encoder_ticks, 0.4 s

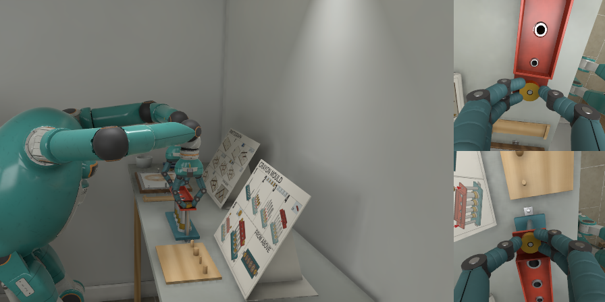R joints 101 84 -70 104 -80 90 47, 493 -306 944, 0 0 -100, -100 4 0, 18, tips 0 -19 145, 12 14 146, -12 19 147. L joints 121 27 -78 79 -80 89 -92, 481 -81 945, 0 0 -100, -99 -17 0, 19, tips 0 21 145, 12 -14 145, -12 -16 146. Torso joints 414. Camera 304 -1698 1392, 21 96 -19, 98 -21 4
3199,2999,1256,3236,1138,3073,2582,18,0,-19,145,12,14,146,-12,19,147,3426,2352,1161,2950,1142,3063,1003,19,0,21,145,12,-14,145,-12,-16,146,414

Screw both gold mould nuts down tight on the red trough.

3200,2996,1256,3238,1138,3071,2590,3,0,9,131,12,0,140,-12,-9,135,3420,2355,1169,2952,1136,3069,879,4,0,-9,130,12,6,136,-12,8,135,414
